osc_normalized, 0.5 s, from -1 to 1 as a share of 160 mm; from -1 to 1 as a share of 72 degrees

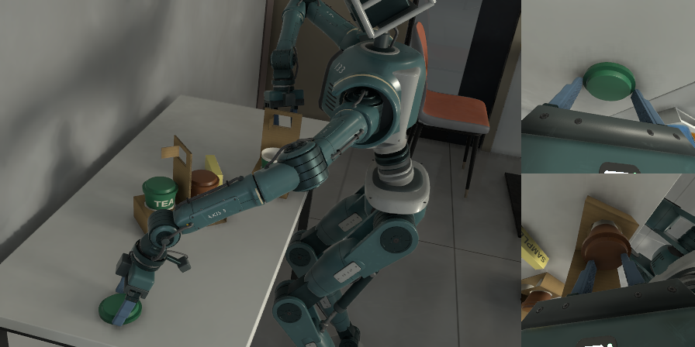R 258 -72 137, -18 26 -95, -83 -55 1, 46. L 478 666 19, 40 13 -91, -32 95 -1, 89. Base. Camera 75 1613 900, 13 -87 -48, -98 -19 9

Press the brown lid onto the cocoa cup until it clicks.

[0.000, -0.002, -0.091, 0.000, 0.000, 0.000, 0.17, 0.000, 0.000, 0.000, 0.000, 0.000, 0.000, -0.59, 0.000, 0.000, 0.000]
